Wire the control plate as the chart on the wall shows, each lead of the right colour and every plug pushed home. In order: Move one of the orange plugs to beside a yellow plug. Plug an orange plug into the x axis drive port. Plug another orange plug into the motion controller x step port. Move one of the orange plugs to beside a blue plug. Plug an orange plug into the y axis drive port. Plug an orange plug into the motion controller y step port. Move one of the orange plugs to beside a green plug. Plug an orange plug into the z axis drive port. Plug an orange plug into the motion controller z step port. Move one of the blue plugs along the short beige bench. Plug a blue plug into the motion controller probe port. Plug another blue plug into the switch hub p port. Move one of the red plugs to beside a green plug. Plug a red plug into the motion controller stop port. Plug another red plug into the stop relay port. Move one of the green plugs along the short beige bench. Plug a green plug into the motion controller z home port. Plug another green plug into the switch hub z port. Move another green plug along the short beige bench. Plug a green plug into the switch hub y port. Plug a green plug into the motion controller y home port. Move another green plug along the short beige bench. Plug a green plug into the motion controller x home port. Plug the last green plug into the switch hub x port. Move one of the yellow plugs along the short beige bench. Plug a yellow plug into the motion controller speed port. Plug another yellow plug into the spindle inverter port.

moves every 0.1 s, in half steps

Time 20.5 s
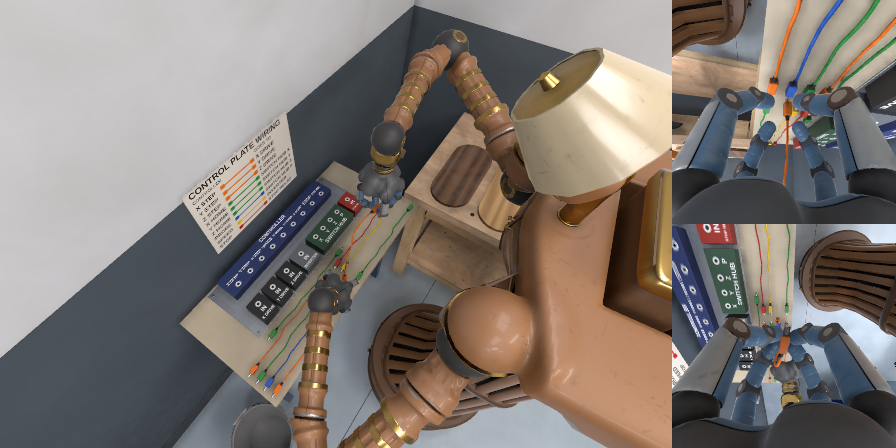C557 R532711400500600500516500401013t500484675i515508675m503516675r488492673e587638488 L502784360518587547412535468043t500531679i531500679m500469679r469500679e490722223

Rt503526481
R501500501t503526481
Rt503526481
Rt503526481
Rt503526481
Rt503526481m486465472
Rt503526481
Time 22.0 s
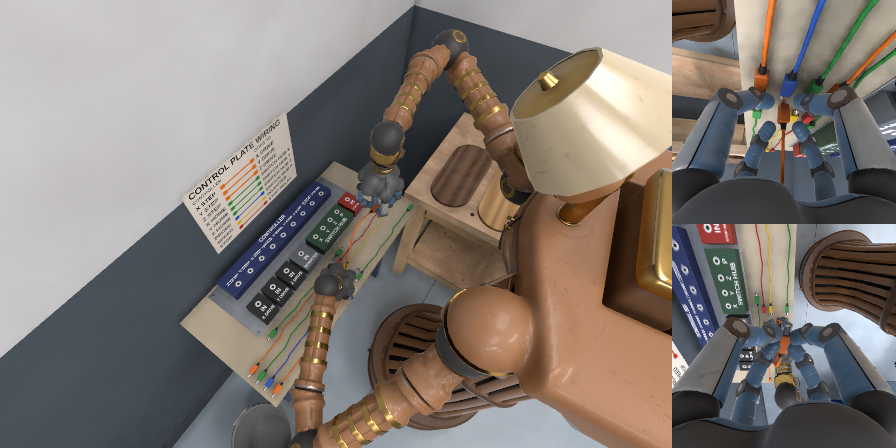C557 R532712400500600500516500401013t500484675i515508675m502516675r488492674e587639488 L506794375518587546412535468043t500531679i531500679m500469679r469500679e485732239

Rt504526481 L509506513
Rt504526481 L504502504500500500500
Rt504526481
Rt504526481
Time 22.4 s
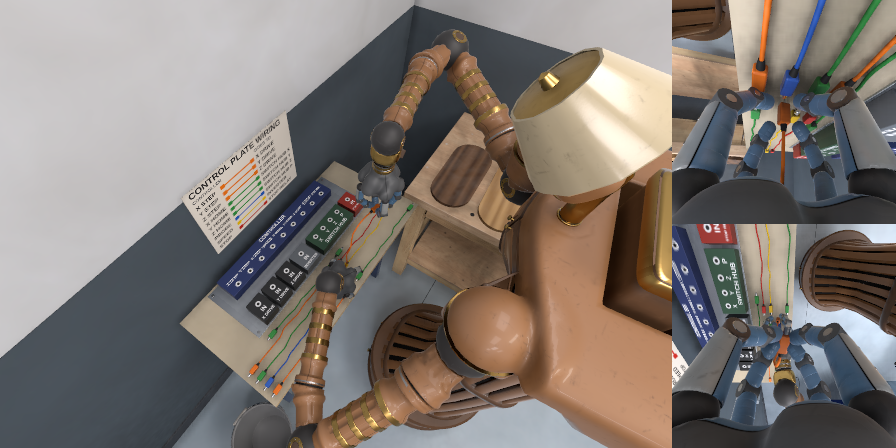C557 R532712400500600500516500401013t500484675i515508675m502516675r488492674e587639488 L507795377518587545412535467043t500531679i531499679m500469679r469500679e484733241

Rt504526480m484464471
Rt504527480
Rt504527480
Rt504527480m484464470 Lt500497500i498501500m500503500r503500500
Rt504527480 Lt500495500i495501500m500505500r505500500
Rt504527480 Lt500495500m500505500r505500500
Rt504527480 Lt500495500i495500500m500505500r505500500
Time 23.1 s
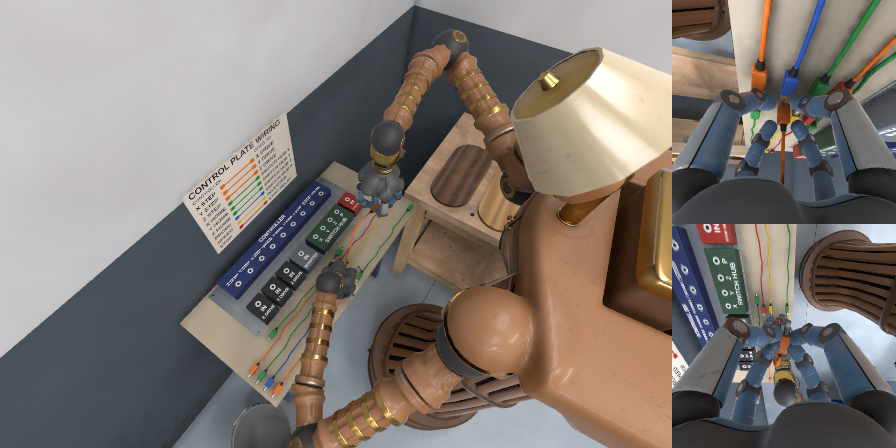C557 R532712400500600500516500401013t500484675i515508675m502516675r487492674e587639488 L507795377518587546412535467035t500527679i528500679m500473679r473500679e484733241

Rt504527480 Lt500495500i495500500m500505500r505500500
Rt505527480 Lt500495500i495500500m500505500r505500500
Rt505527480 Lt500495500i495500500m500506500r506500500
Rt505527480m483464470 Lt500495500i495500500m500506500r506500500
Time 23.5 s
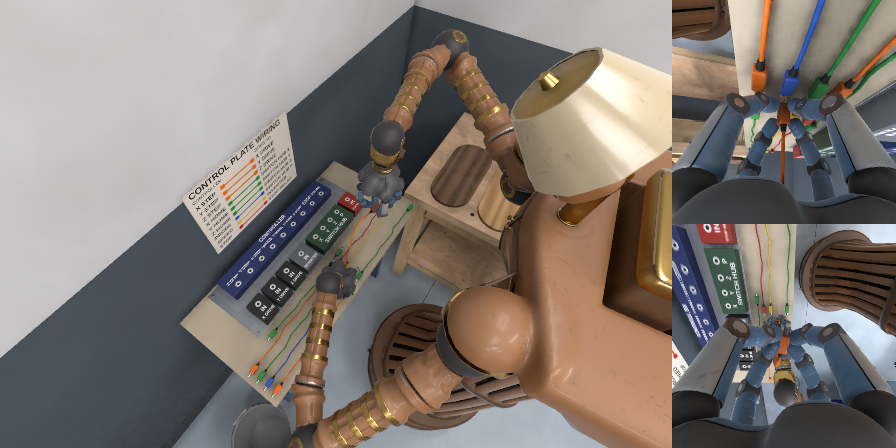C557 R532712400500600500516500401013t500484675i515508675m502516675r487492674e587639488 L507795377518587546412535468025t500521679i523500679m500477679r477500679e484733241

Rt505527480 Lt500495500i495500500m500506500r506500500
Rt505527480 Lt500495500i494500500m500506500r506500500
Rt505527480 Lt500495500i494500500m500507500r506500500
Rt505527480 Lt500494497i491500495m500510495r509500495
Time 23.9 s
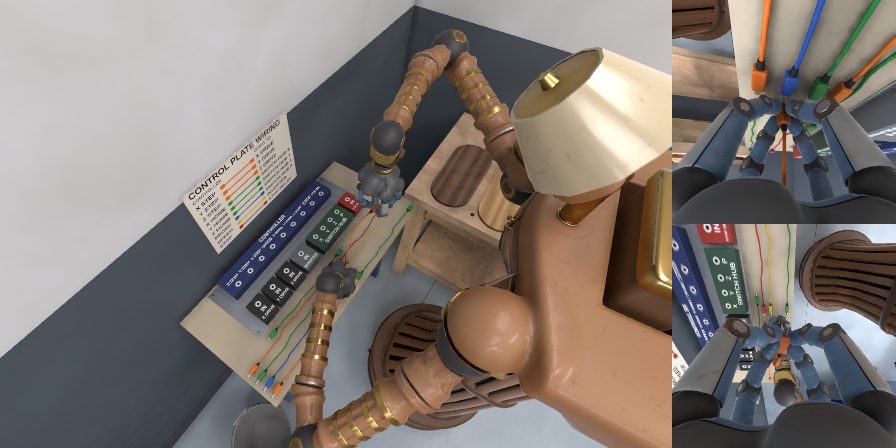C557 R532712400500600500516500401013t500484675i515508675m502516675r487492674e587639488 L507795377518587546412535468015t500516680i518500680m500482681r483500680e484733241

Rt505527480 Lt500483489i475500483m500527482r526500483
Rt505527479 Lt500472479i461500468m500541466r540500467
Rt505527479m483464469 Lt500469477i457499464m499543463r542500465
Rt505527479 Lm498542465r540500466
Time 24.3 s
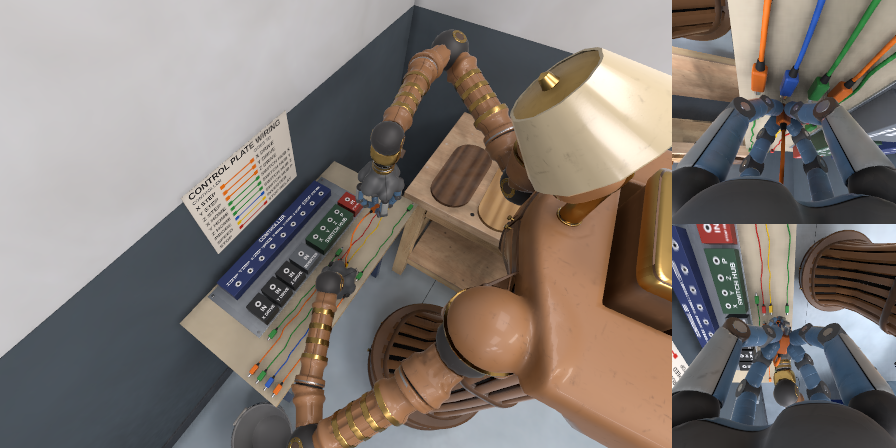C557 R532712400500600500516500401013t500484675i515508675m502516675r487492674e587639488 L507795377518587546412535468010t500514678i516501678m502486678r487500677e484733241

Rt505527479i465472470 Lt500471478r539500467
R504508502499500501500t505527479 L501492499
R504524504494500503500t505527479 L500482497r539501468
R502550509488500508500t505527479 L499464496
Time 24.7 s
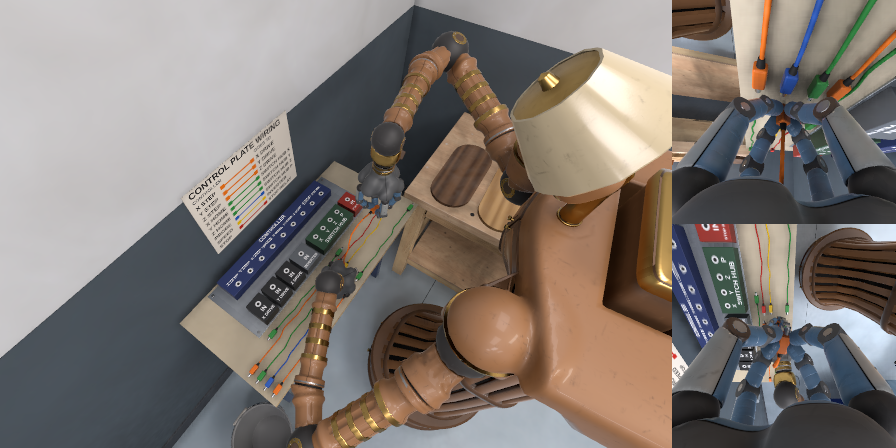C557 R532714400499600498516498401013t500484675i515508675m502516675r487492674e588641490 L506793376518587546412535468009t500514678i516501678m501486678r487500677e484732241

R502580514484500512500t505527479e545582540 L497444494500502500500
R501596516481500515500t505527479e559596544 L497430494500506500500
R502602514479500516500t505527479m483463469e565614538 L497422497500508500500
R500604511479500516500t505527479r530528475e571618533 L500418500500510500500
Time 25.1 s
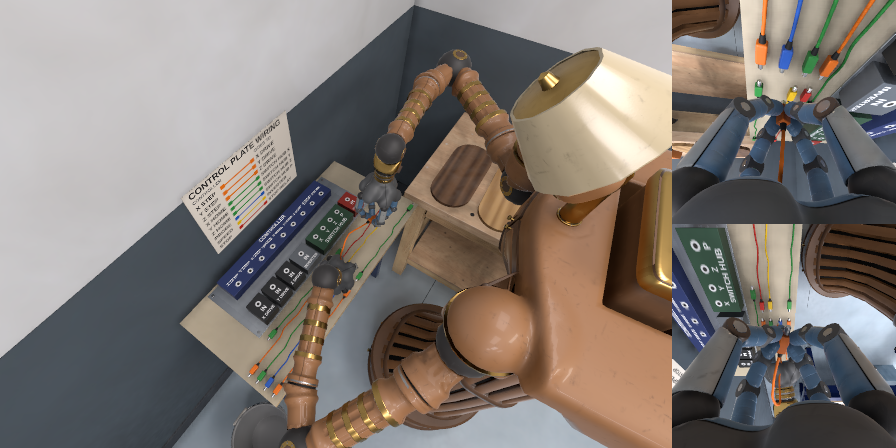C557 R531731402491599486517488402013t500484675i515508675m501516675r487492674e599662498 L505781375519587545411535470009t500514678i516501678m501486678r487500677e479724240

R497604508479500516500t505527479e571614522 L503416503500512500500e478476512
R494604505481500515500t505527479e567612511 L505418509501512499500e466456523
R491602502482500513500t505527479e564610504 L507418513501512499500
R489604500485502514500t505527479m482463468e557606497 L509418516500512500500
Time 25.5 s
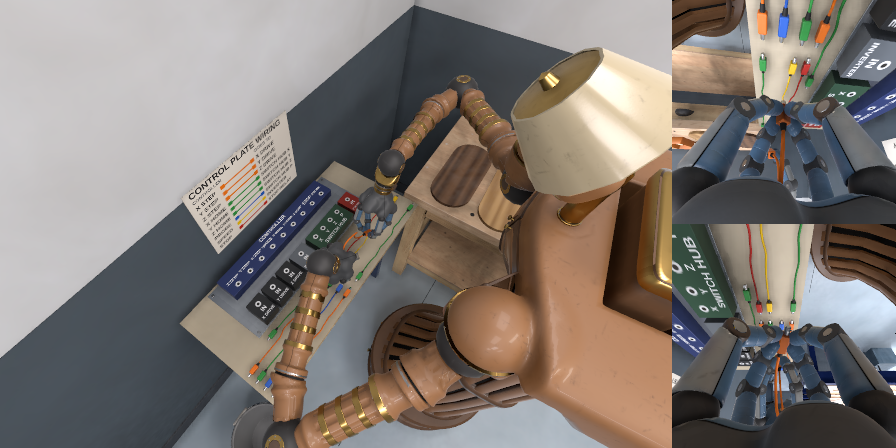C557 R529758404480593470520474406013t500484675i515508675m501516675r487492674e614687501 L506760377523587544409535479009t500514678i516501678m501486678r487500677e472714245

R487604498487502512500t506527479e547598489 L511418517500512500500t501471478i458498465m497541466
R485602495488500511500t506528479e536592483 L513420518501510499500
R481600491490500509500t506528479i466472471e522582480 L513420518501510499500
R484590488493502507500t506528479 L513422520501510499500
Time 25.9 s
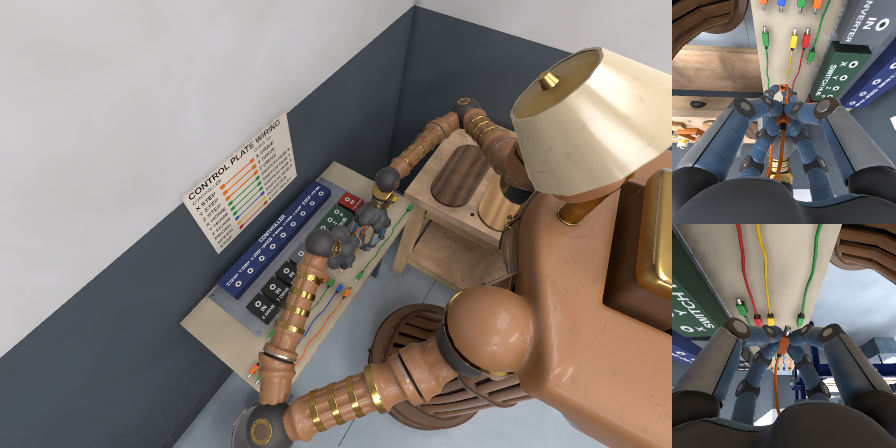C557 R524780402473588461522466409013t500484675i514508675m501516675r487492674e621707498 L509742381526587542407534486009t500514678i516501678m501486678r487500677e465703253

R488578490496502504500t506528479 L513426520501510499500
R493560493t506528479 L512440516501508499500t501471479m496541466r538502469
R499536493t506528478 L508460512
R502516496t506528478 L505478506500502500500
